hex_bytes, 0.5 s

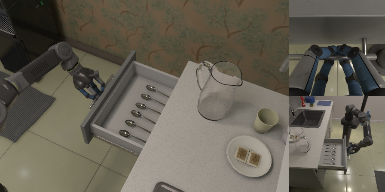R -149 1045 741, 58 77 -28, -79 45 -41, 0, tips 0 -9 145, 6 -1 146, 0 6 146, -6 -1 146. Camera 1074, 3 81 58, 100 -4 0

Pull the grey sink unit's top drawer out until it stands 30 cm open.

7F380A802800800800FF5800695907A088049BD8019FF9B25EA7F79BD
